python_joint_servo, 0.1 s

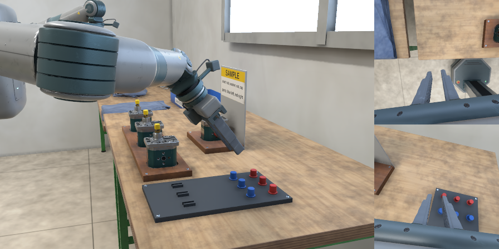R joints 85 62 -94 121 50 -64 -116, 657 -314 90, 62 6 -79, 10 -100 0, 28. L joints 107 91 -85 127 -77 107 -136, 369 502 213, 0 0 -100, 11 -99 0, 25. Torso joints 720. Base. Camera 310 -1114 368, 26 93 -25, 96 -27 -1
right.servo_j([1.488, 1.083, -1.645, 2.118, 0.865, -1.111, -2.025])
right.gripper.move(0.028)
left.servo_j([1.868, 1.593, -1.488, 2.208, -1.349, 1.875, -2.379])
left.gripper.move(0.025)
torso.move(0.720)
base.move(0.000, 0.000, 0.000)

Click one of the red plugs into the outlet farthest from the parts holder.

right.servo_j([1.348, 1.134, -1.627, 2.108, 0.509, -0.940, -1.892])
